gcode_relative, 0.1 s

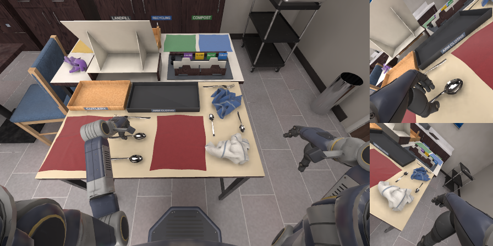R 319 -358 222, 0 0 -100, 100 0 0, 96, tips 15 -12 123, 21 106 124, 4 106 125, -13 107 122, -28 104 102. L 488 279 46, 0 0 -100, -100 -1 0, 31, tips 15 -23 125, 21 -70 125, 4 -70 125, -12 -71 122, -28 -73 109. Base. Head 0 56. Camera 103 -1 706, 56 0 -83, 0 -100 0

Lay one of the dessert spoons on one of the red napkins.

T2 G91 G1 X0.0 Y-0.1 Z-1.7 A0.0 B0.0 C0.0 S31.2
